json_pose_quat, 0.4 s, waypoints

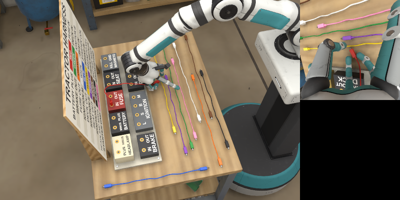R 597 -102 33, -43 -25 -87, 78 39 -49, 36, tips 0 -28 147, 112 -37 130, 17 22 147, -16 14 145, -111 -36 131. Base. Camera 732 747 1171, -6 -55 -84, -98 18 -5
{"arm": {"position": [0.597, -0.102, 0.033], "rotation": [0.121, -0.505, -0.824, 0.225], "gripper": 0.036, "thumb": [0.000, -0.028, 0.147], "index": [0.112, -0.037, 0.130], "middle": [0.017, 0.022, 0.147], "ring": [-0.016, 0.014, 0.145], "little": [-0.111, -0.036, 0.131]}, "base": [0.000, 0.000, 0.000]}

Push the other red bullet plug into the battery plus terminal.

{"arm": {"position": [0.595, -0.103, 0.021], "rotation": [0.143, -0.500, -0.821, 0.235], "gripper": 0.028, "thumb": [0.000, -0.022, 0.147], "index": [0.112, -0.036, 0.130], "middle": [0.014, 0.018, 0.147], "ring": [-0.012, 0.016, 0.147], "little": [-0.113, -0.037, 0.129]}, "base": [0.000, -0.001, 0.000]}
